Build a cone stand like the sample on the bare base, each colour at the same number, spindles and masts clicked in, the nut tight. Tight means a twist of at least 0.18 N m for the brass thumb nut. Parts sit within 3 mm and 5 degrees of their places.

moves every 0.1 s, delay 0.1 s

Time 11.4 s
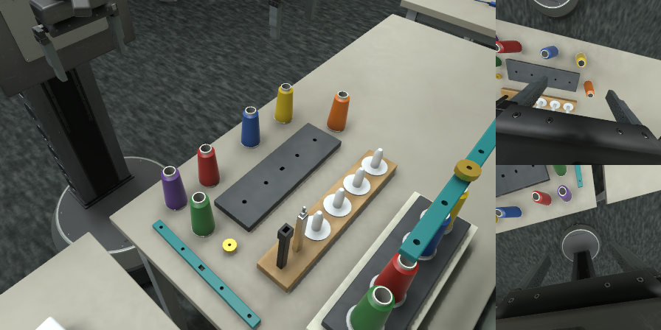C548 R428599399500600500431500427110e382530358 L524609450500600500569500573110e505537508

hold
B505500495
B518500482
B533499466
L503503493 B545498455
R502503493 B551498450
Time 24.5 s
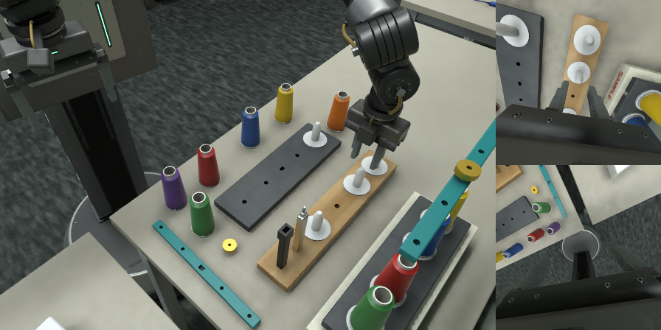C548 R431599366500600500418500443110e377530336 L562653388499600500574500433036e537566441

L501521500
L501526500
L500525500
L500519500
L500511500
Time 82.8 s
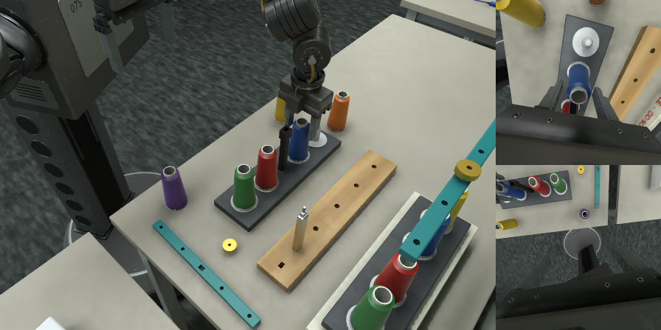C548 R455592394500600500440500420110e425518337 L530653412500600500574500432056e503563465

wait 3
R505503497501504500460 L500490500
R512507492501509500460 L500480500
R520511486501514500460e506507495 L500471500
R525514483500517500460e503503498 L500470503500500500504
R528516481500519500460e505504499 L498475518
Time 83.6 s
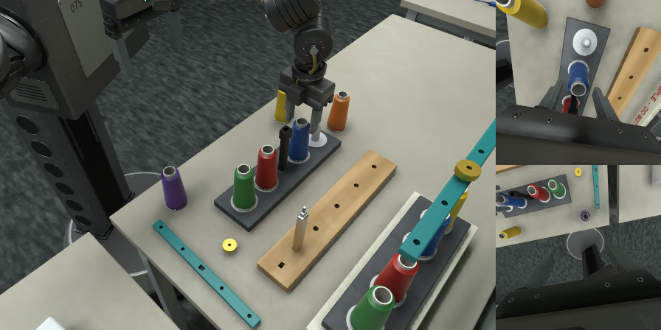C548 R459594392500600501432500427089e427520335 L530647412500600500574500432056e501558466

R529517481499520499460e509507498 L495484535
R529517481499520499471e509506499 L494493547
R530516481499520499500e509505501 L494499551
R530516480500520500500e511508499 L493502552e511490552
R529517480500520500500e514512498 L492505551e508493549
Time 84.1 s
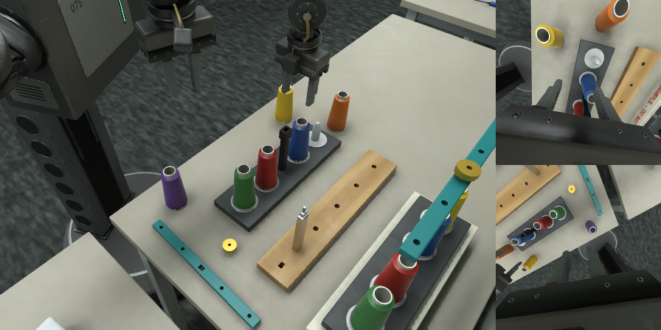C548 R474603382500600500411500454031e431523335 L528640429500600500574500432060e506550484

R529517479500521499500 L492508549e506496547
R529517480499520499500 L493511544
R529516480499520499500 L496513532
R529517481500520500500 L498514518
R529517480500520500500 L499509507
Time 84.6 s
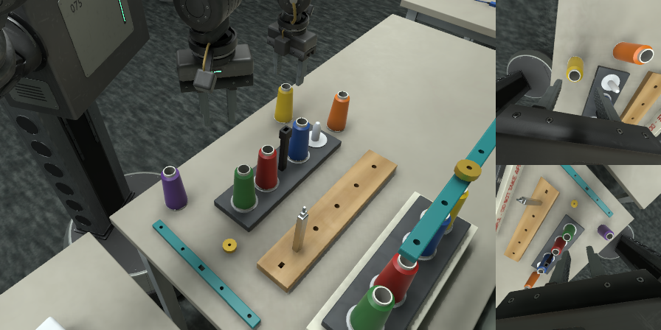C548 R488611371500600500401500488031e439530334 L525644452500600499573500432060e509549506

R529517479500520499500
R529517479499520499500 L500500500500499500500
R529516481500520499500
R529516481500520500500
R529517480500520500500
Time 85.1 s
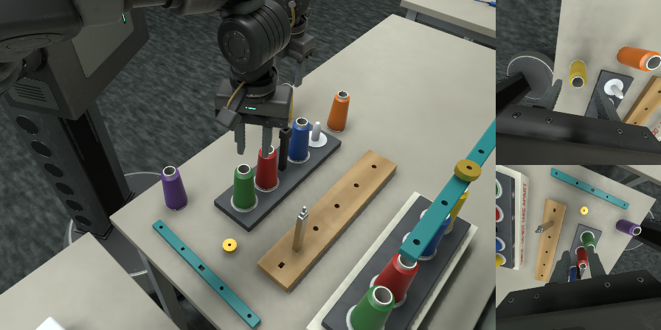C548 R503620361500600500403500523031e448538335 L524646453500600500574500433060e510550508

R529518480499520499500
R529517480499520499500
R528516481500520499500
R526515483500518499500
R521512487500514500500
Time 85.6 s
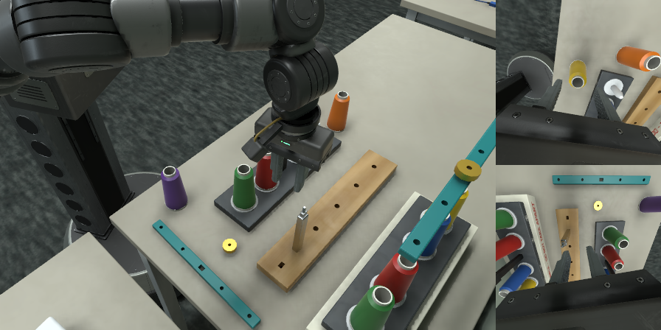C548 R518628351500600500417500556031e457547338 L524646453500600500574500433060e510550508

R515508490499510500500
R508504495499505499500
R503501498500502499500
L499499500
hold
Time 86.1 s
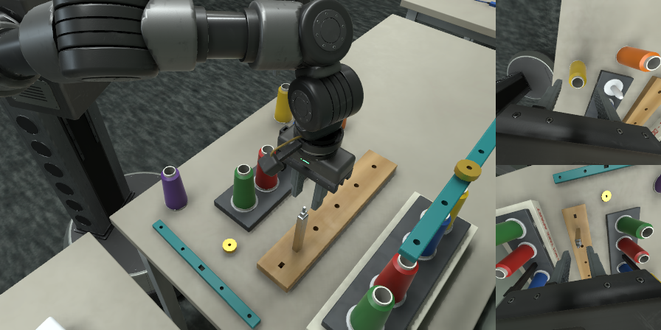C548 R524632346500600500427500568031e462552342 L524646453500600500574500433060e510550508

hold
R500507501
R499516501499500501500 L500501501
R499525500 L499508500
R500529500500500500500 L499517500
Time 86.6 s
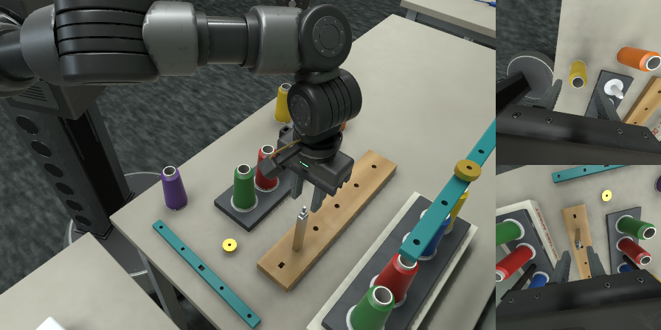C548 R524635347500600500427500568031e463554342 L524646454500600500574500433060e510550508

R500531500 L500525500
R500527499 L500528500
R500520500 L500523500
R499513501 L500515501
R500506501 L499506501
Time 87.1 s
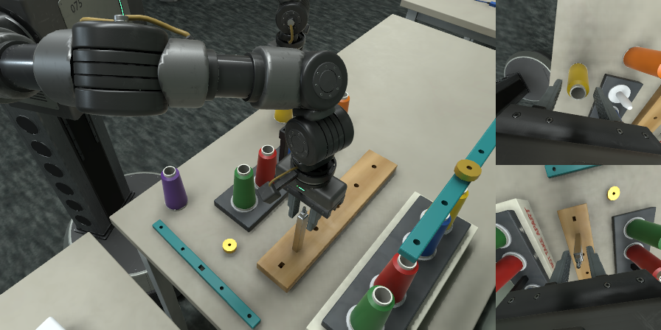C548 R524649346500600500427500568031e465562339 L524657453500600500574500433060e513558507

L499502500
hold
R499500500500500500469 L500500500500501500468
hold
R500500500 L500500500500500500500
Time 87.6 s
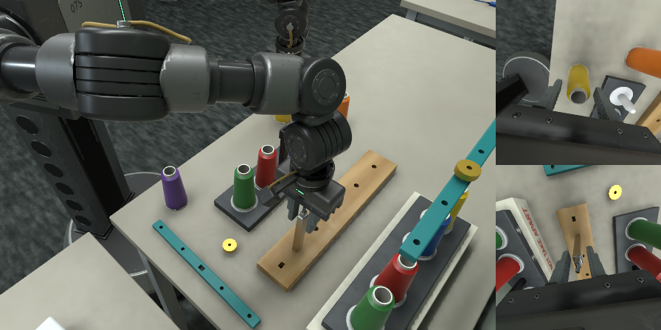C548 R524651347500600500427500568027e465563338 L524659454500600500574500432058e513559506

hold
hold
hold
R500491500 L500490500
R500481500 L500480499e494484501
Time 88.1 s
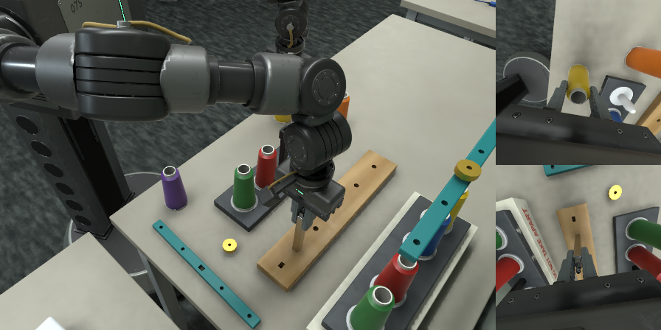C548 R524651346500600500427500568013e465563339 L524659454500600500574500432040e513559506

R500470500 L503466495
R499466502 L505460491
R498471511 L508465487
R498479521 L510476485
R498484527 L512482484
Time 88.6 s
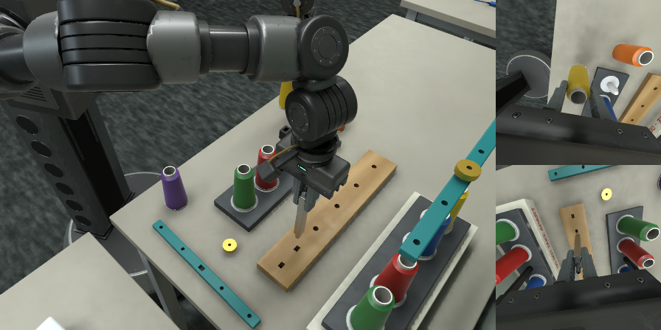C548 R524637349500600500427500568013e463556341 L527643450500600500574500432040e510550505

R498484529 L513483481
R497480531e499483515 L518484473
R496477532e499479519 L523486465
R497480527e498480518 L526491461
R498487519e499487513 L525497463
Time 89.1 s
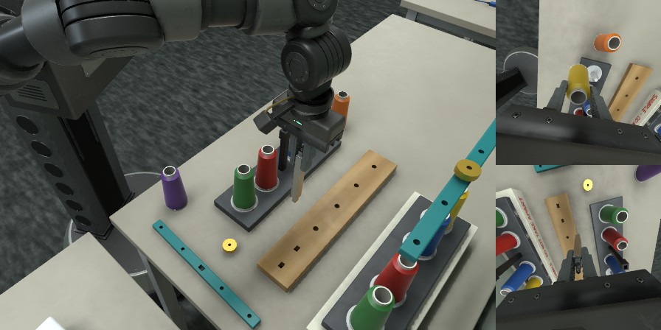C548 R523627365500600499427500568013e463548348 L536636436499600500574501432040e506548491

R499494510 L519504472
L512508482
L505507493
hold
hold
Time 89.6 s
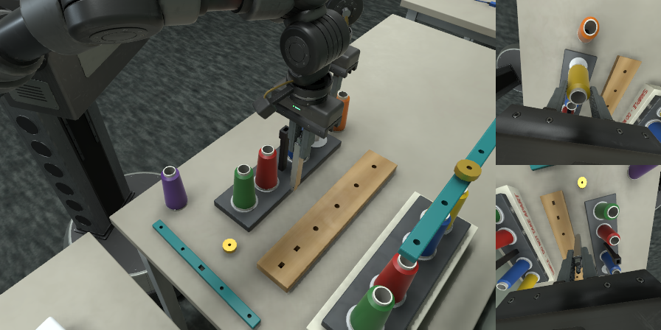C548 R522625368500600500427500568013e463544351 L543638426500600500574500432040e504553475

hold
hold
L500507500
L500515501
L500522501
L500524501
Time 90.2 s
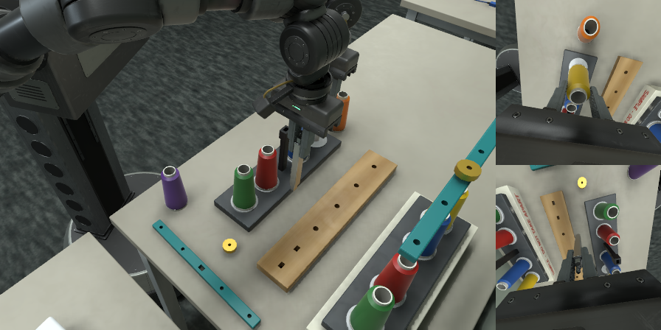C548 R522625368500600500427500568013e463544351 L543641426500600500574500432040e505555475

L499525500
L500522500
L500517500
L500511500500500500516
hold
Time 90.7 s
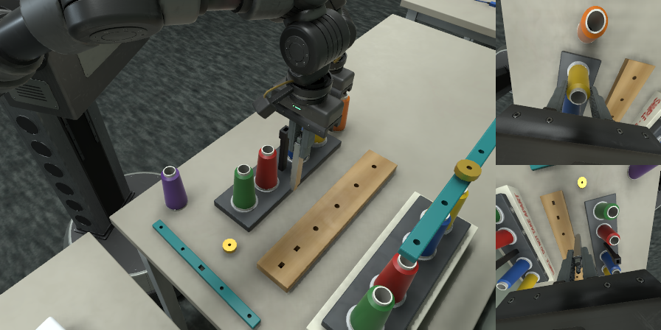C548 R522625368500600500427500568013e463544351 L543652426500600500574500432040e507562475

L500501500
hold
hold
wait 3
L499499501
hold
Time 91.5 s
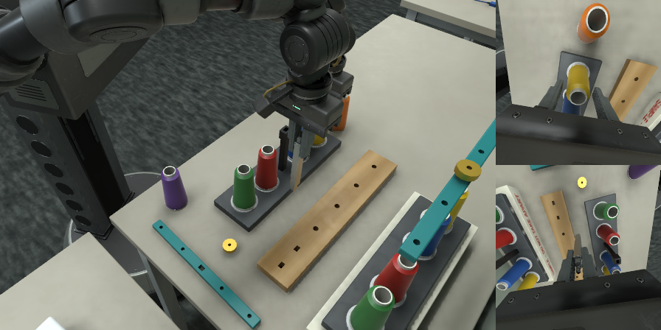C548 R522625368500600500427500568013e463544351 L543653426500600500574500432056e508563475

hold
hold
L500489500
R500498501 L500478500
R499490507 L500470500e492479500
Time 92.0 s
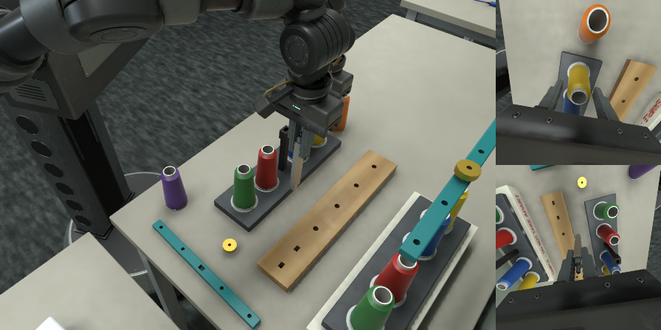C548 R522625368500600500427500568013e463544351 L543652426499600500574500432056e508562475

R498482515 L498469504
R497476530 L496474523
R497475543500499500500e498480531 L494482545
R497476554e499480537 L493490557
R496480556 L493493558
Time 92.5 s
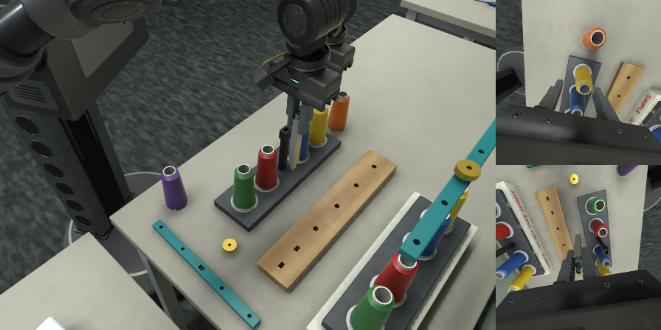C548 R522617378500600500426500568013e462539359 L541639434500600500574500432056e507552485

R496489549 L493496554
R497498536 L493497549
R498504522 L494498538e497492537
R499505510 L496498527
R499504503 L497499514
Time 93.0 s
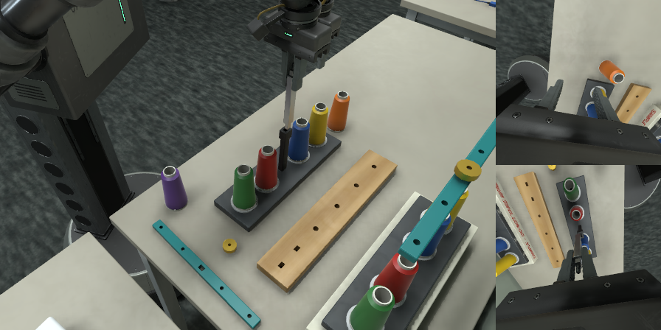C548 R520612400500600500426500567013e463536372 L538637460500600499574500432056e508546511

hold
R500500499
hold
hold
hold
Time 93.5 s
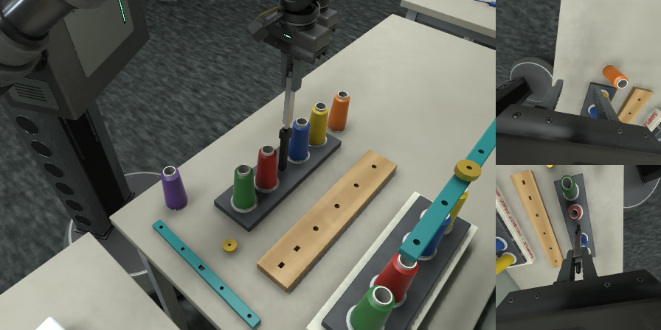C548 R520613401500600500426500567013e464536372 L538637464500600500574500432056e507545515

R499501500 L500500500
R498503500
R498505500
R499505500
R500506501
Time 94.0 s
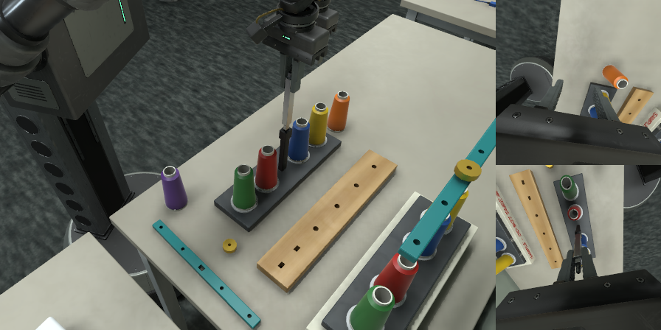C548 R520614401500600500426500567013e464537371 L538637464500600500574500432056e507545514

R500506501
R500506500
R500505500
R499506500
R499506500
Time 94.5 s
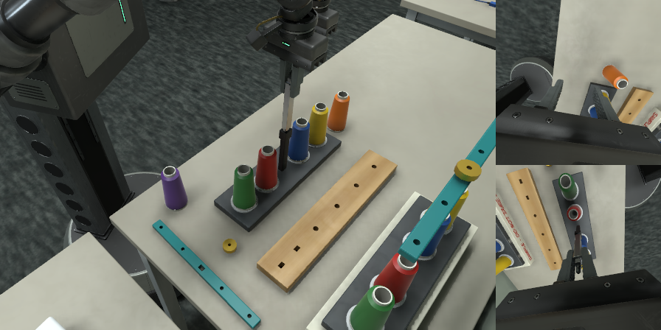C548 R520618401500600500426500567013e465538370 L538637464500600500574500432056e507545514

R500506500
R500507500
R500500500
hold
hold
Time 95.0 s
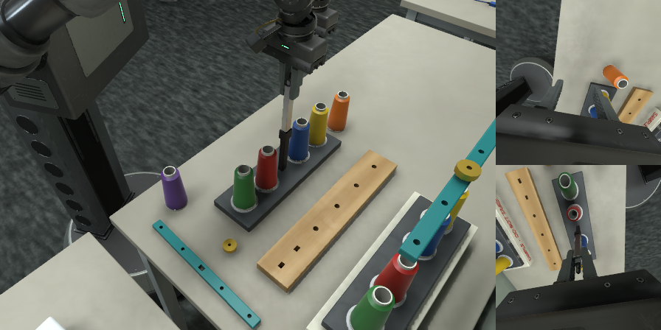C548 R520619401500600500426500567013e466539370 L538637464500600500574500432056e507545514

hold
hold
hold
R500499500
hold
hold
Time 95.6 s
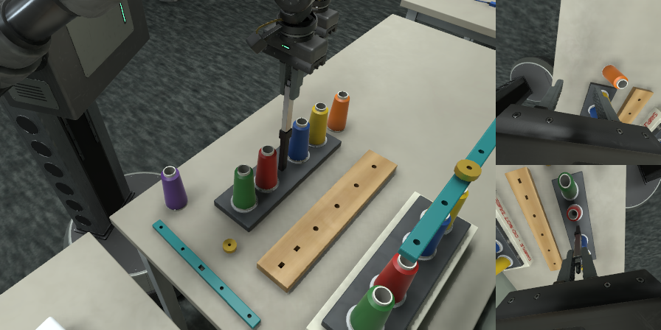C548 R520619401500600500426500567013e465539370 L538637464500600500574500432056e507545514

hold
R499498500
hold
hold
R499499500500500500518
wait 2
R500500500
hold
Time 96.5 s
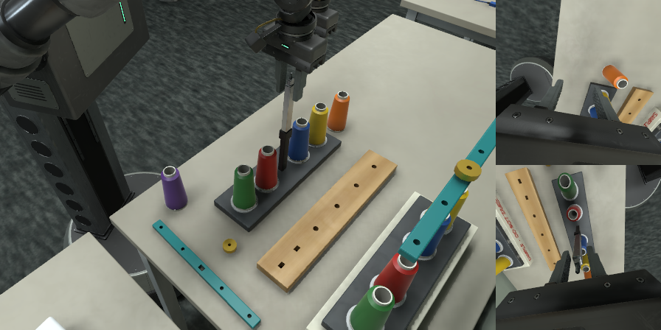C548 R520618401500600500426500567031e465539370 L538637464500600500574500432056e507545514

hold
hold
R499498500
R499488500
R500476500e491484510
R500462500e485475518
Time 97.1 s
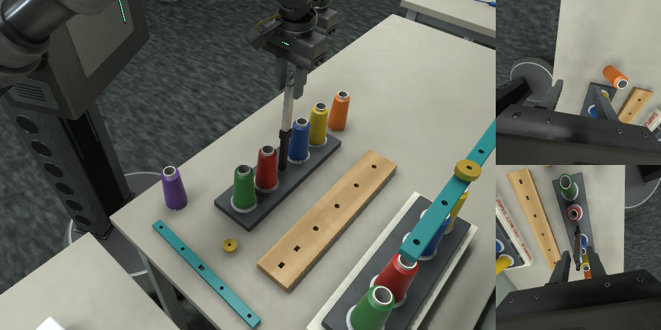C548 R520615401500600500426500567031e465538370 L538637464499600500574500432056e507545514

R499456499500501500509
R493467491500507500500
R487487481500513500500e487488483
R482508471500517500500e488494465
R479521467500519500500
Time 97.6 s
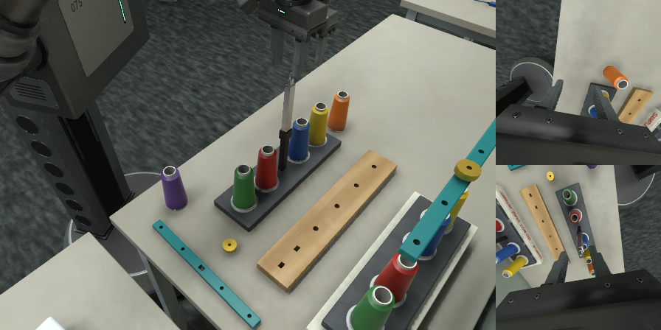C548 R516602397500600500435500576040e458528373 L538637464500600500574500432056e507545514

R479527468500520500500
R479529469500521500500
R479531470500521501500
R480531470500520501500
R480532470500520500500
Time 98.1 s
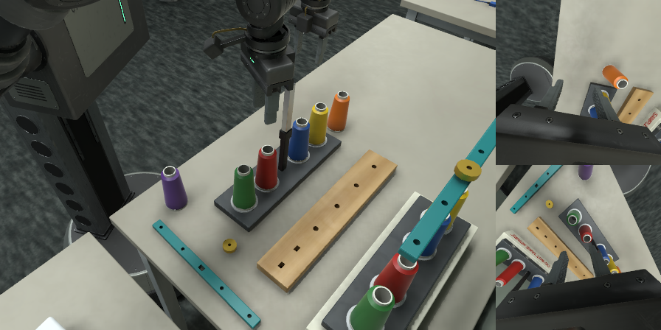C548 R506616381500600500465500594040e454533350 L538637464500600500574500432056e507545514

R480532471500521500500
R480531472500521500500
R480532471500520500500e489518469
R481532472500520500500
R481532472500520500500
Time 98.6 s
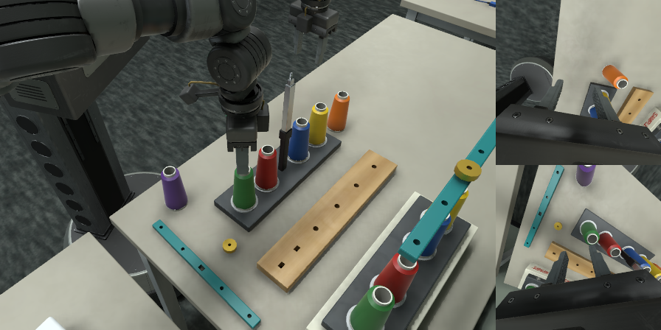C548 R496633366500600500501500600040e449543331 L538637464500600500574500432056e507545514

R481532472500520500500
R481532472500520500500
R481533472500520500500
R481533472500520500500
R481534472500520500500
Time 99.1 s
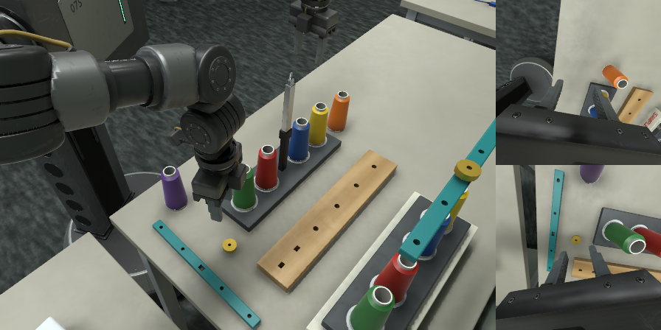C548 R486649351500600500536500593040e443555317 L538637464500600500574500432056e507545514

R482534473500520500500
R482534474500520501500
R484532477500519500500
R488527483499515500500
R493520490499510500500
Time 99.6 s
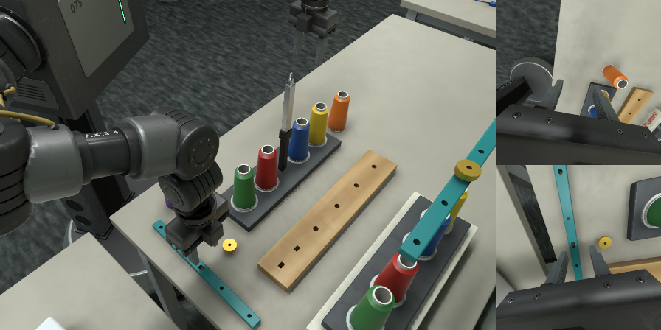C548 R477666339500600501566500575040e434568306 L538637464500600500574500432056e507545514

R497510495500505500500
R499504498500502500500
hold
hold
R500509502
R500519502500500499500
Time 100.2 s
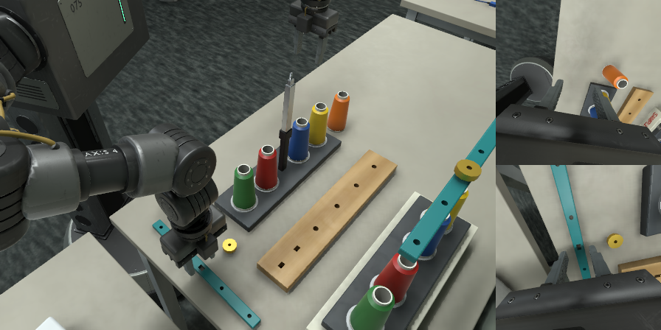C548 R476670337500600500571500571040e433572305 L538637464500600500574500432056e507545514

R500522502
R500517500
R500509500
hold
hold
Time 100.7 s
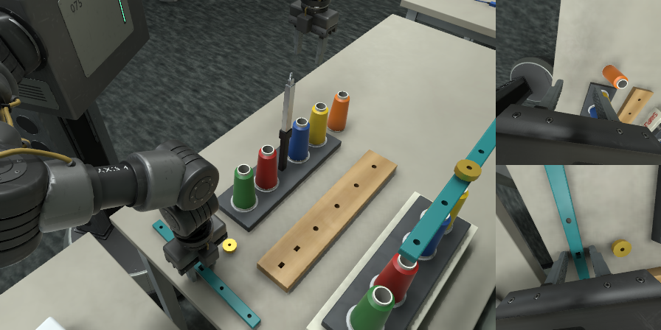C548 R476679337500600500571500571040e435578305 L538637464500600500574500432056e507545514

R500500500500500500469
hold
hold
hold
hold
hold
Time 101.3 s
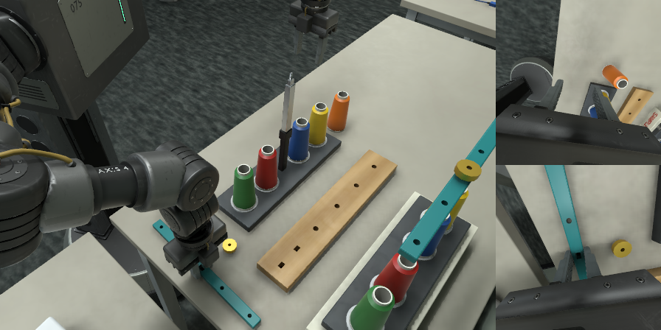C548 R476679337500600500571500571022e435578305 L538637464500600500574500432056e507545514

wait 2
R500490500
R500477500500501500500
R500462501500508500500
R500452502500515500500
R501446502500518500500
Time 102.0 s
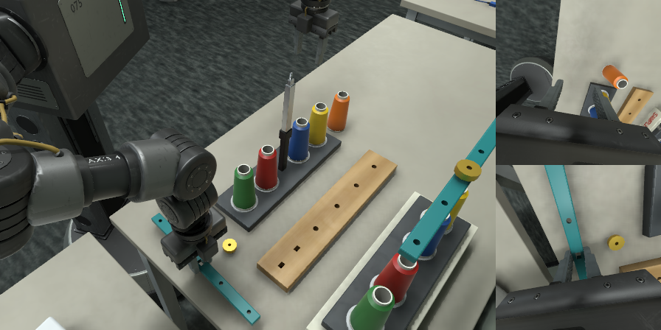C548 R476671337501600500574499568022e433573304 L538637464499600500574500432056e507545514

R502445502500518501500
R502445503500517501500e492464508
R503445505500517501500e493459512
R504444507500517500500e493455517
R505444508500517500500e493457519
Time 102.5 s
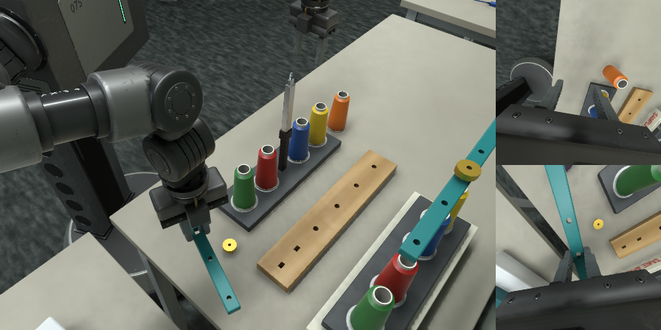C548 R477643338500600500591500542022e428556307 L538637464499600500574500432056e507545514

R507445510500516500500e495457523
R509447513500516501500e498459526
R513451519500517501500e504464529
R517456526500517500500e508465535
R523466534500516500500e516471538
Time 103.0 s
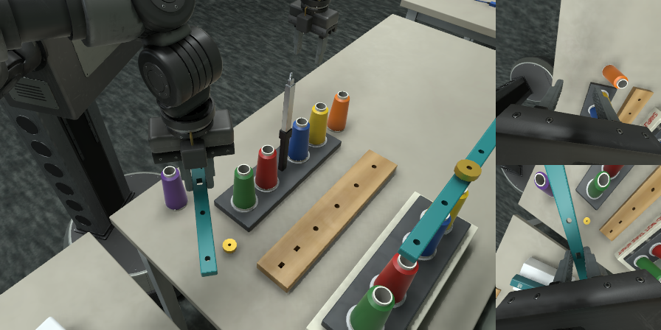C548 R481616344500600500599500513022e426535318 L538637464500600500574500432056e507545514

R527474540500516500500
R529480543500517500500
R529483543500517500500e526488541
R529483543500516500500e523486546
R529482544500516500500e523489547
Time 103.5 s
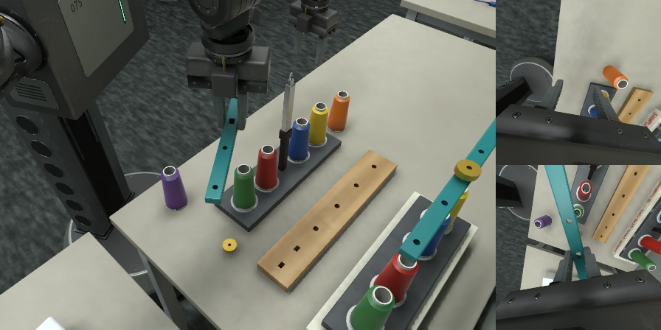C548 R494602364500600500599500483022e437525338 L538637464500600500574500432056e507545514

R529481544500516499500e523494546
R529483544500517499500e521495550
R530484544500517499500e519496555
R529487543500516500500e520502556
R527499540500516500500e522511546
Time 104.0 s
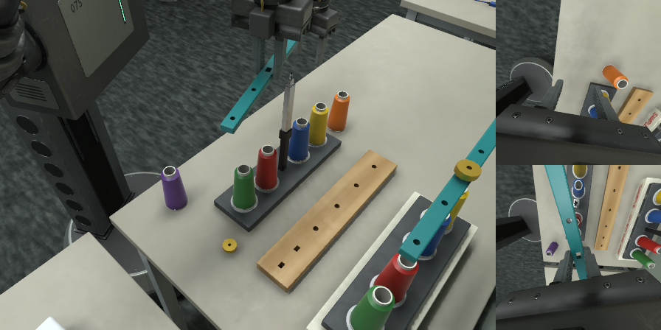C548 R510594386500600499589500455022e449521364 L538637464500600500574500432056e507545514

R524513535500515500500e523519534
R517525523500513499500e520520513
R509528511501510499500e515517497
R502521503501507500500
R500511500501504500500
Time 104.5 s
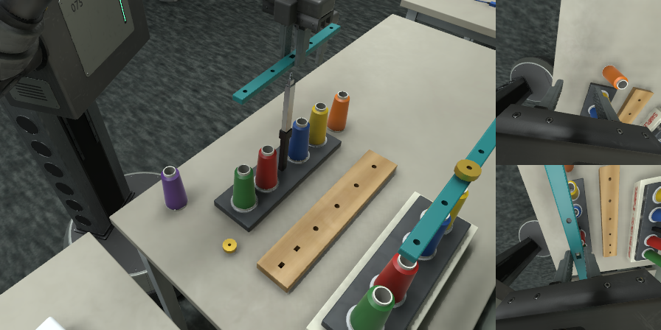C548 R520600401500600499576500435022e459529378 L538637464499600500574500432056e507545514

R499504501
hold
hold
hold
hold
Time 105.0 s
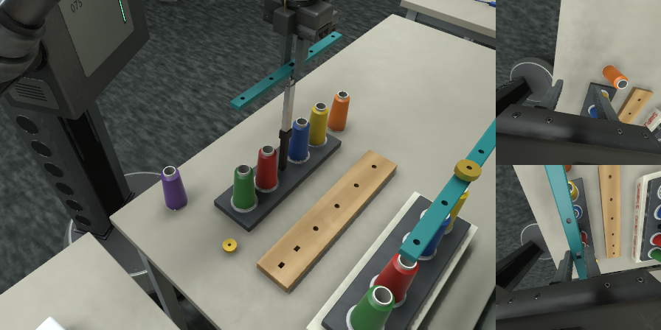C548 R520603401500600500574500432022e460531377 L538637464500600500574500432056e507545514

hold
hold
R500501500
R499502499
R499504499
R499505500
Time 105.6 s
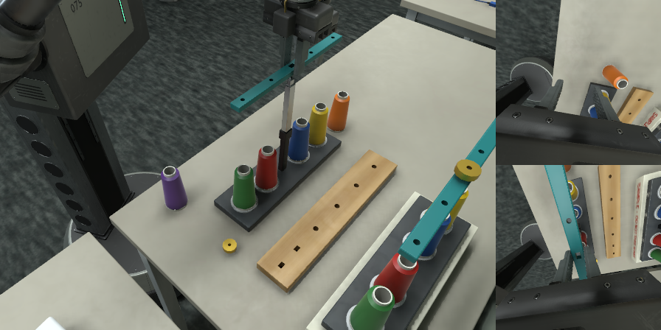C548 R520604401500600500574500432022e460531376 L538637464500600500574500432056e507545514

R500506501
R500506501
R500505500
R499505500
R499505500
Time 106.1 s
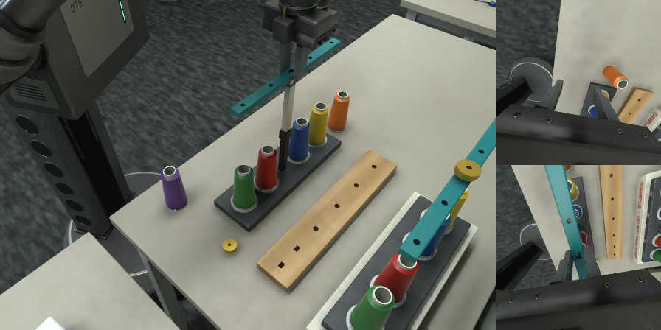C548 R520607401500600500574500432022e461532375 L538637464500600500574500432056e507545514

R500506500
R500506500
R500506500
R499506500
R499506500
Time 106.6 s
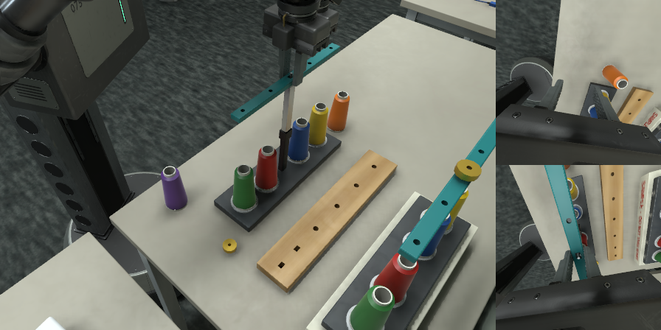C548 R520610401500600500574500432022e462534373 L538637464500600500574500432056e507545514

R500506500
R500506500
R500500500
hold
hold
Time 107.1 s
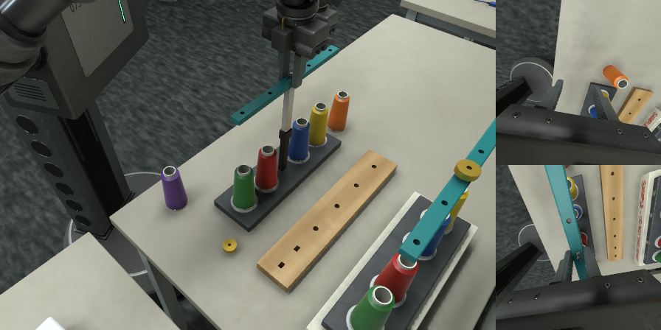C548 R520611401500600500574500432022e463534373 L538637464500600500574500432056e507545514

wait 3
R500499500
hold
hold
R500499500500500500514
hold
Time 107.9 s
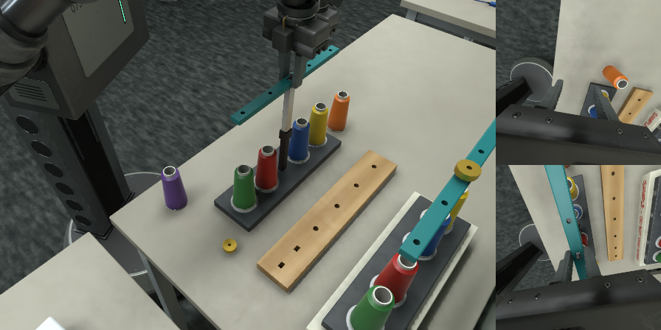C548 R520611401500600500574500432022e463534373 L538637464500600500574500432056e507545514

hold
hold
hold
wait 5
R499494500
R499483500
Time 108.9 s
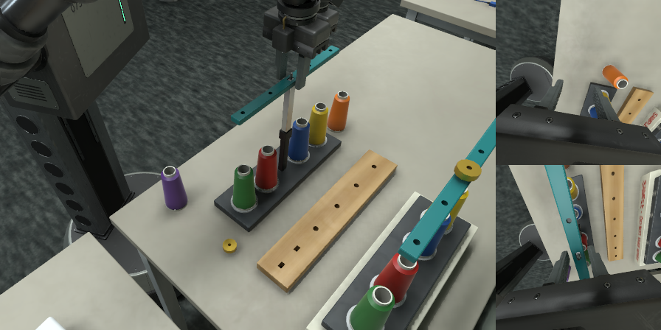C548 R520611401500600500574500432036e463534373 L538637464500600500574500432056e507545514

R501473496500498499511
R502467490499494499500
R506474479499491500500
R509491466500489500500
R512512457500489500500
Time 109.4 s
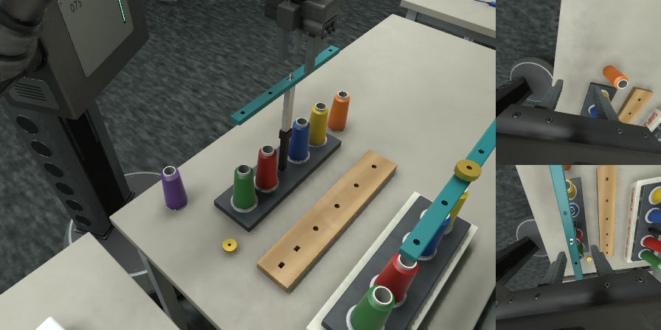C548 R521598395500600499580499439047e459529377 L538637464500600500574500432056e507545514

R513525452500488500500
R511532453500487500500
R507535456500487500500
R500537460500487500500
R493539462500488499500e501521457
